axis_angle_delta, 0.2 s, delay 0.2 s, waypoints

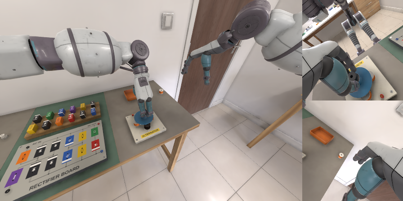R 628 -403 209, 0 0 -100, 98 18 0, 119, tips 21 -14 152, 30 130 154, 6 130 154. L 591 -111 96, 1 1 -100, 100 3 1, 25, tips 21 -33 153, 30 -79 154, 6 -77 155. Base. Head -20 39. Camera 256 -30 433, 73 -27 -63, -35 -94 0

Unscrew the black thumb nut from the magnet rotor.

right position: -0.1 -0.1 0.1; rotation: -0.94 -0.17 -0.30 0.1; thumb: 0.0 0.0 0.0; index: 0.0 0.0 0.0; middle: 0.0 0.0 0.0
left position: -0.2 0.0 0.0; rotation: -0.02 0.01 1.00 29.6; gripper: 0.7; thumb: 0.1 -1.2 -0.3; index: 0.0 0.6 -0.1; middle: 0.0 0.4 -0.2
base: 0.0 0.0 0.0
